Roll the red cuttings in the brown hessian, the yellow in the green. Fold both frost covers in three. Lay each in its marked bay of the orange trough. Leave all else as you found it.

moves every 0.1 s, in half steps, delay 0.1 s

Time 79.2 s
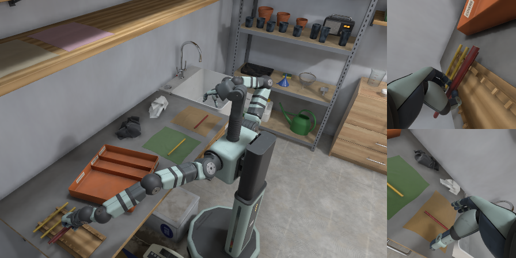C539 R535735610500600500422500563081t513490603i518589604m503590605r489590602e616696611 L372779418475596486585515450001t515472591i516454592m506463554r492465549e465724440

L513452551499498499500
L519460568499496499500
L524470580499494499500
L527476585499492496500
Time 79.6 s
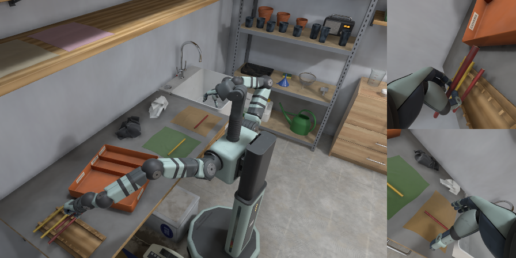C539 R535735610500600500422500563081t513490603i518589604m503590605r489590602e616696611 L374770428476596485586514450001t515472591i516454592m506463554r492465549e466711449

L530482588499492496500
L530486588497492497500
L528488587497494497500
L528490590499494496500
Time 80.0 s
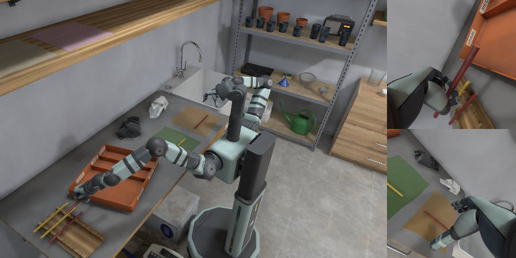C539 R535735610500600500422500563081t513490603i518589604m503590605r489590602e616696611 L380766447479596483589512455001t515472591i516454592m506463554r492465549e469697467

L530492588499492496500
L530496588500492497500
L530498588500492497500
L530498588500492497500
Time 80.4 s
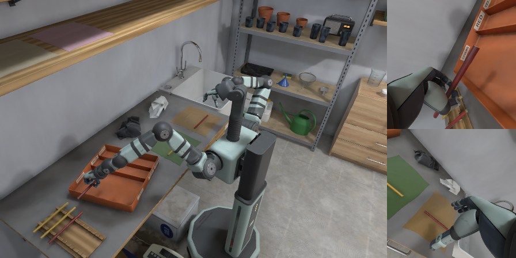C539 R535735610500600500422500563081t513490603i518589604m503590605r489590602e616696611 L386765466482596481591509460001t515472591i516454592m506463554r492465549e475690484

L528498587499494499500
L528500587499494499500
L527500588499492499500
L527500588500492497500
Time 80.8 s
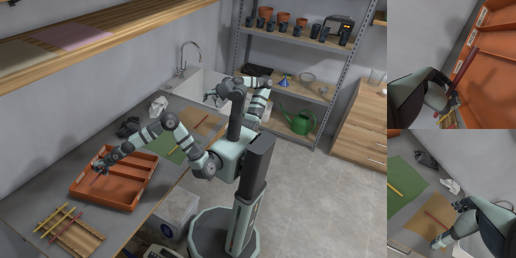C539 R535735610500600500422500563081t513490603i518589604m503590605r489590602e616696611 L391765486484597479593508465001t515472591i516454592m506463554r492465549e482688499

L527500585500492497500
L528498584499492499500
L530498585499492499500
L534500584499492499500
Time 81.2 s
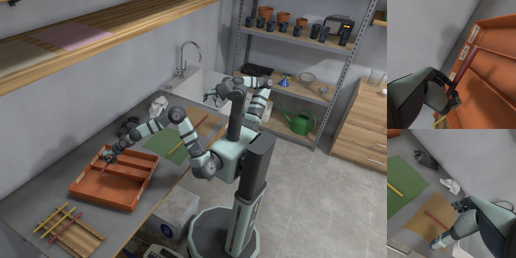C539 R535735610500600500422500563081t513490603i518589604m503590605r489590602e616696611 L397765505487597478595506471001t515472591i516454592m506463554r492465549e490689512

L536502583499492499500e536502532
L541502580500494497500e530492510
L544500577501494499500e527488499
L551502570499494499500e524488496
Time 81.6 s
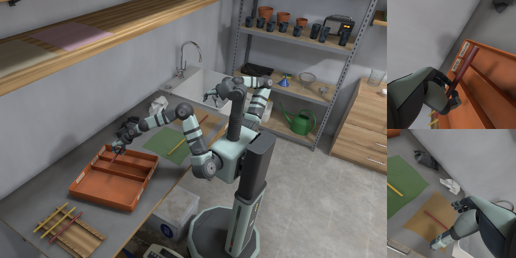C539 R535735610500600500422500563081t513490603i518589604m503590605r489590602e616696611 L405765524490597477597505477001t515472591i516454592m506463554r492465549e498689519

L558504566499494499500e520488495
L566510559500496497500e516488493
L571516553500496497500e513492493
L574520545500496497500e509494492
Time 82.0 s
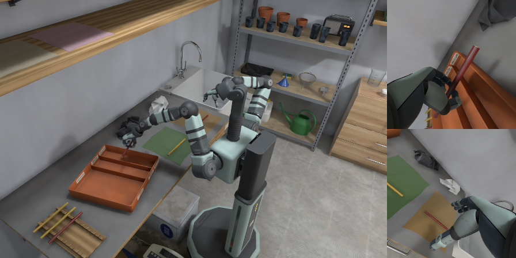C539 R535735610500600500422500563081t513490603i518589604m503590605r489590602e616696611 L420767540492597476598503481001t515472591i516454592m506463554r492465549e504686518

L577522537499496496500e502494490
L577524531e497496494
L573522527499498499500e497498497
L561518519e494502500
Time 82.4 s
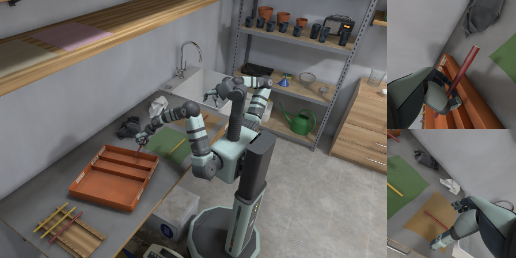C539 R535735610500600500422500563081t513490603i518589604m503590605r489590602e616696611 L434771548495597476599501484001t515472591i516454592m506463554r492465549e505684516

L545514515500498497500e492502500
L525508506e493502501
Le496502501
hold
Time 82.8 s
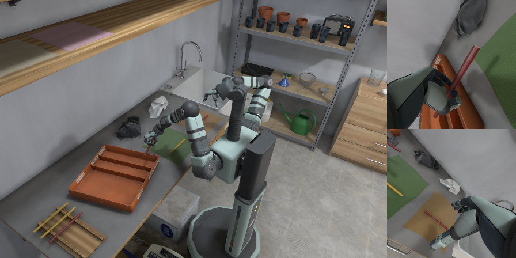C539 R535735610500600500422500563081t513490603i518589604m503590605r489590602e616696611 L445774552496597475599500485001t515472591i516454592m506463554r492465549e504684516

hold
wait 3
L499500496
hold
hold
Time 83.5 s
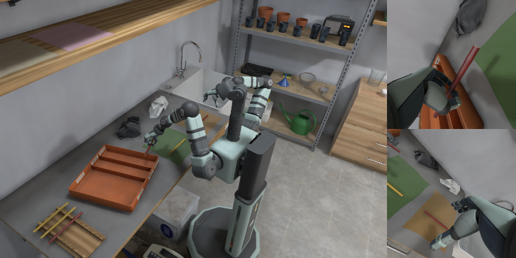C539 R535735610500600500422500563081t513490603i518589604m503590605r489590602e616696611 L445774552496597475599500485001t515472591i516454592m506463554r492465549e504685516

L500498497
hold
B500498498
B499491493
B499480485
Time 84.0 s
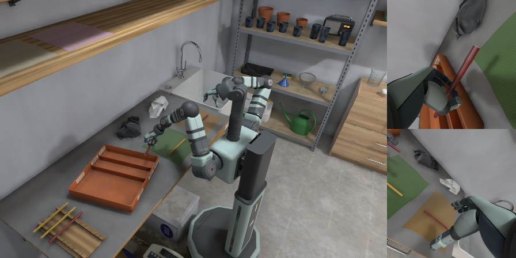C539 R537735611500600500423500564081t513490603i518589604m503590605r489590602e618696612 L445774553497597476599499484001t515472591i516454592m506463554r492465549e505684517

B498469477
B497460469
B495453464
B495447459
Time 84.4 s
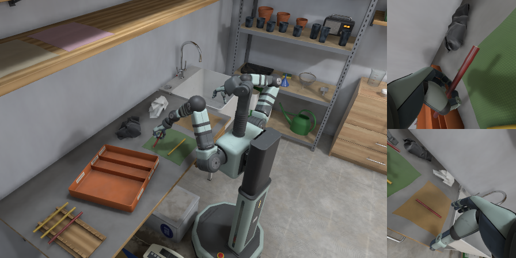C539 R554735624500600500428500569081t513490603i518589604m503590605r489590602e631696617 L458774572495597476597500477001t515472591i516454592m506463554r492465549e513684529

B494443456
B494441454
B494440453
B494441454
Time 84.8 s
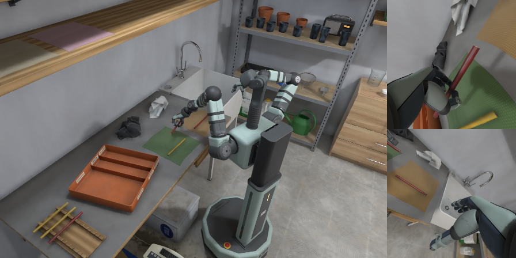C539 R592735644500600500439500579081t513490603i518589604m503590605r489590602e671696626 L490774608491597477593500463001t515472591i516454592m506463554r492465549e539684559

B495444456
B495449461
B496456466
B497464472
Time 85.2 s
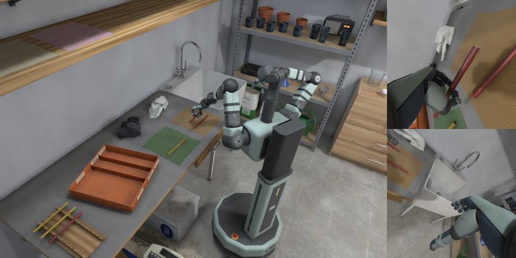C539 R622735656500600500448500585081t513490603i518589604m503590605r489590602e694696629 L516774631488597478588500453001t515472591i516454592m506463554r492465549e557684575

B498473479
B499483487
B499493494
hold
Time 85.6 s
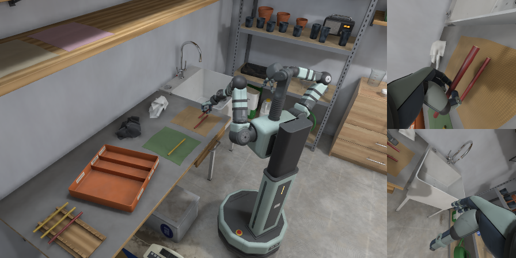C539 R637735660500600500453500588081t513490603i518589604m503590605r489590602e711696629 L531774641487597478585500448001t515472591i516454592m506463554r492465549e570684585

L496500496
hold
hold
hold
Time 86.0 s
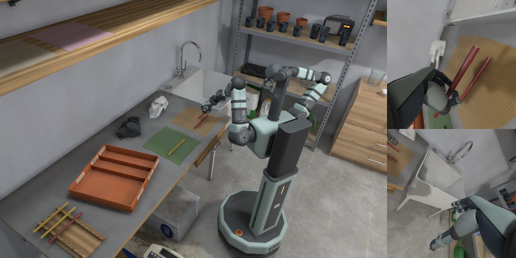C539 R636735659500600500453500588081t513490603i518589604m503590605r489590602e711696629 L530774641487597479585500448001t515472591i516454592m506463554r492465549e570685585

hold
hold
hold
L499508496
